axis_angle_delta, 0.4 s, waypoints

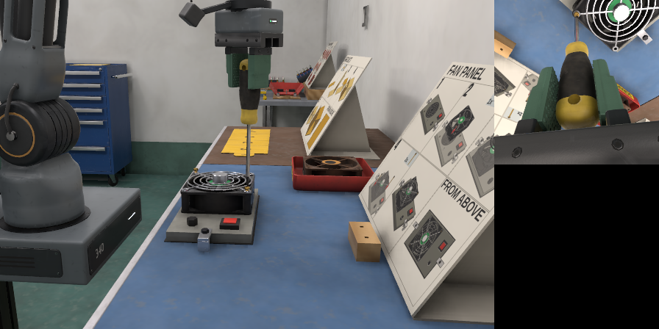R 443 -49 239, 0 1 -100, -79 61 0, 31. Base. Camera 503 -768 288, -8 97 -25, 100 9 1

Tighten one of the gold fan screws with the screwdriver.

position: 0.0 0.1 0.0; rotation: 0.00 0.00 1.00 35.1; gripper: 2.2
base: 0.0 0.0 0.0
